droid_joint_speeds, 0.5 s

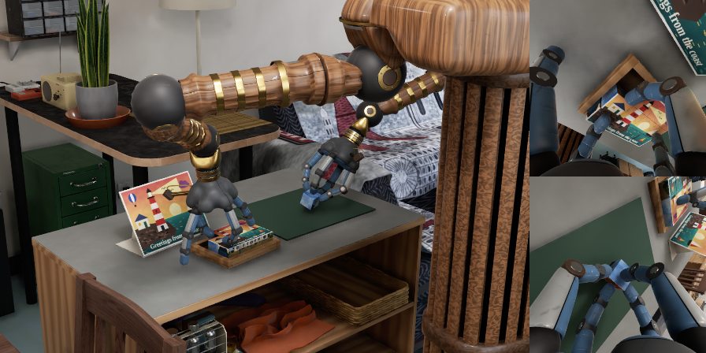R joints 36 84 -118 102 106 -28 16, 624 43 71, -1 65 -76, 84 42 34, 35, tips 0 -27 178, 18 0 175, 0 28 178, -20 0 175. L joints 84 88 -120 121 77 -59 -123, 485 424 49, 4 -14 -99, 95 30 -1, 40, tips 0 29 163, 117 0 177, 0 -31 163, -116 0 177. Torso joints 427. Base. Camera -1192 1175 857, 84 -44 -33, -47 -88 0

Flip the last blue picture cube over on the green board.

[0.10, -0.20, 0.17, -0.01, -0.21, -0.20, -1.77, 0.90, 0.000, 0.002, 0.000, -0.003, 0.000, 0.000, 0.000, -0.002, 0.000, 0.004, 0.000, -0.002, 0.00, 0.01, 0.01, 0.01, 0.01, -0.01, 0.01, 0.76, 0.000, -0.002, 0.000, 0.048, 0.000, -0.031, 0.000, 0.001, 0.000, -0.048, 0.000, -0.030, 0.004, 0.000, 0.000, 0.000]
